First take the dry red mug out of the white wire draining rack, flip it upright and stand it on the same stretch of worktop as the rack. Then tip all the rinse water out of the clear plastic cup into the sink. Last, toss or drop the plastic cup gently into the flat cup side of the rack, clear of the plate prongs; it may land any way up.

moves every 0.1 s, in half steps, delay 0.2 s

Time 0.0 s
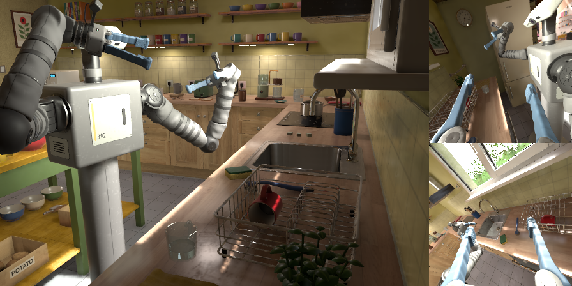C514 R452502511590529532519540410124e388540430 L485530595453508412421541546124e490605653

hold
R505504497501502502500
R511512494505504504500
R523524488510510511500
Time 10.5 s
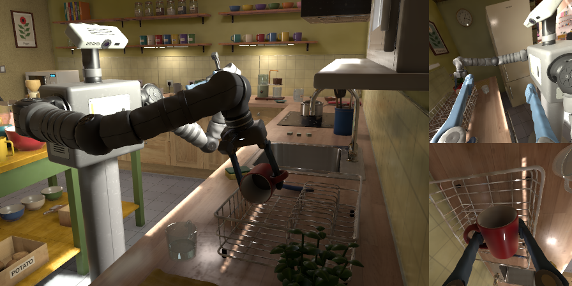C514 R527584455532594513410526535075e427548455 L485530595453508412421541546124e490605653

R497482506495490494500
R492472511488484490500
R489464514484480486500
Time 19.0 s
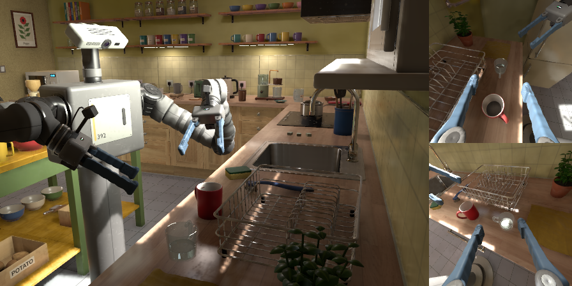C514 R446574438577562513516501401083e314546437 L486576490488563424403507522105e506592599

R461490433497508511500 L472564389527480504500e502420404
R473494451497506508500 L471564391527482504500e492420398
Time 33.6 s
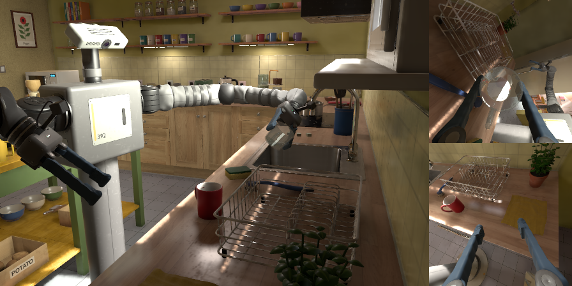C514 R438571424573568507510500401083e311545438 L552575543460543419429430498077e514546647

L475506403507524461500
L476506402507524461500
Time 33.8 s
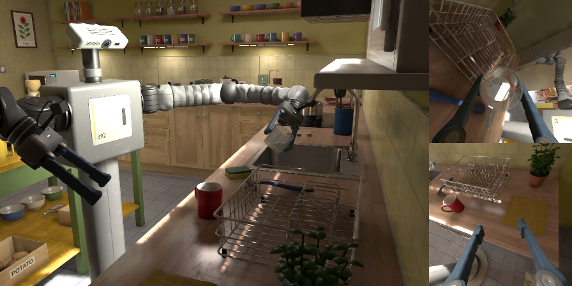C514 R438571424573568507510500401083e311545438 L551575536459548423423436501077e516544640

L476508402507524461500e511466413
L476506402508524462500
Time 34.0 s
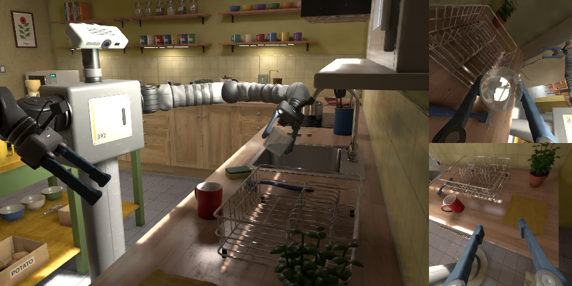C514 R438571424573568507510500401083e311545438 L548576525460557428415449508077e517542632

L475508403507524461500
L475508403507524461500
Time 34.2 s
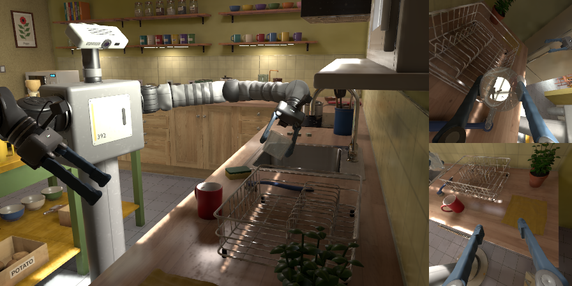C514 R438571424573568507510500401083e311545438 L546577516461563433410459513077e518539624

L476510402507524461500
L476522402508524462500
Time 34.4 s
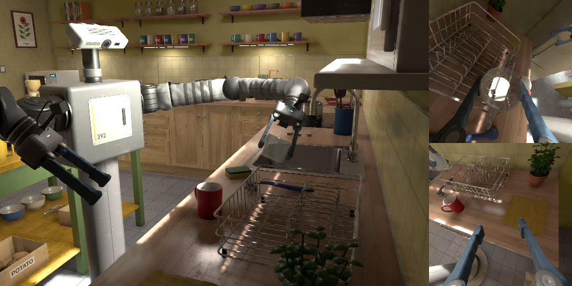C514 R438571424573568507510500401083e311545438 L544577509463567436407467518077e518537616

L478538405508524462500
L481566415507520465500
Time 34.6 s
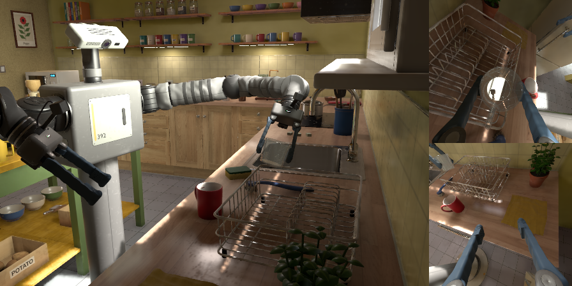C514 R438571424573568507510500401083e311545438 L542578501467573440406478525077e517534606

L484588430504518469500
L488600450504512478500
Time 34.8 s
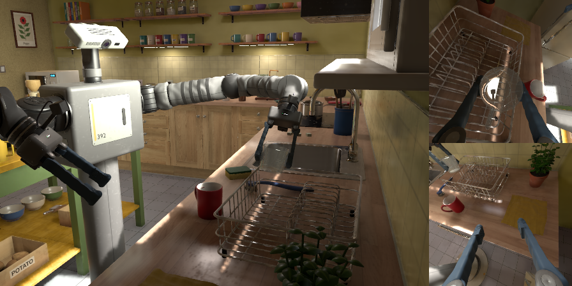C514 R438571424573568507510500401083e311545438 L540582492471578444406488532077e516534598

L493594470502508486500
L497574486
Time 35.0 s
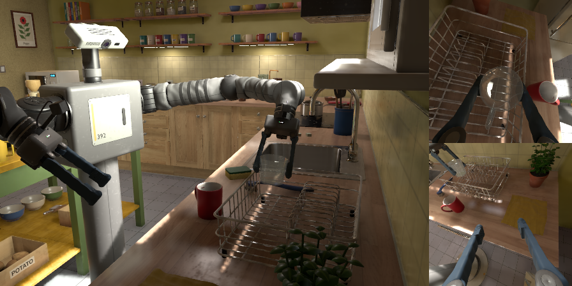C514 R438571424573568507510500401083e311545438 L539593485476582448407497538077e515538593

L499556494
L499532498
